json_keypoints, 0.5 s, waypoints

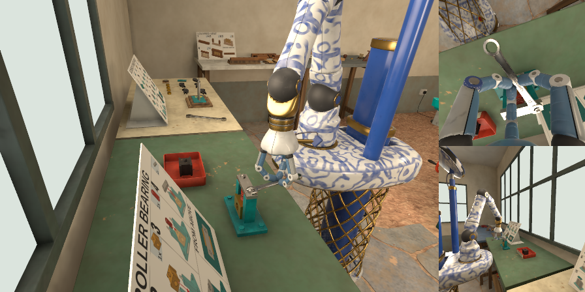R 335 266 104, -2 9 -100, 74 67 4, 7, tips 0 -8 133, 17 10 133, -6 3 133. Base. Camera 623 802 508, -21 -86 -46, -97 22 2
{"arm": {"points": [337.4, 255.6, 223.1, 324.9, 257.4, 103.0, 344.6, 275.4, 104.2], "thumb": [0.0, -7.7, 132.8], "index": [16.8, 9.7, 133.4], "middle": [-6.5, 2.9, 132.6]}, "base": [0.0, 0.0, 0.000]}

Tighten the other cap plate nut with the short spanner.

{"arm": {"points": [328.5, 315.2, 223.4, 322.1, 324.4, 103.5, 342.1, 325.8, 104.2], "thumb": [0.0, -4.6, 130.4], "index": [10.6, 6.1, 129.6], "middle": [-1.2, 1.2, 128.7]}, "base": [-0.1, 0.5, 0.001]}
